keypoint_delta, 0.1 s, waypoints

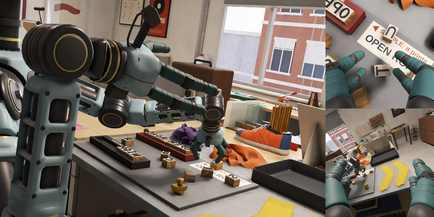R 37 61 608, 74 12 66, 59 38 -72, 112, tips 19 -66 131, 19 66 131, -19 66 131, -19 -66 131. L 206 371 1218, 13 84 53, 97 0 -24, 52, tips 19 34 131, 19 -34 131, -19 -34 131, -19 34 131. Base. Camera 458, 2 19 98, 99 -13 0

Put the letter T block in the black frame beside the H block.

R500500501499500499499499499 L511508496497500505486500497t500501500i500500500m500501500r500499500 B500500500
